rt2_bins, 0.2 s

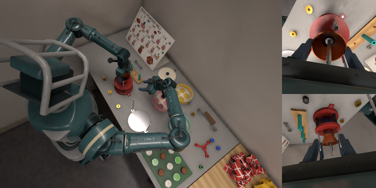R 448 -105 187, -19 68 -71, -96 -27 0, 52. L 422 46 157, -2 0 -100, 96 26 -2, 83. Base. Camera 54 -354 1020, 37 23 -90, 68 -73 9

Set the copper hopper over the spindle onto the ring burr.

0 128 128 128 128 128 128 134 127 128 127 128 128 128 86 128 128 128
